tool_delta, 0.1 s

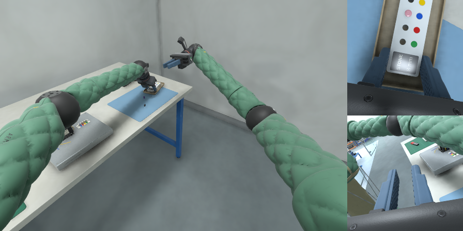R -28 317 764, -70 6 -71, -69 20 69, 20. L -147 557 967, 19 86 47, 93 0 -37, 44. Camera 582, 0 63 77, 100 0 0

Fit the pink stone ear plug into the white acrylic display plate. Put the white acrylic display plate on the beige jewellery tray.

R500500500500500500500 L499501502500500500488
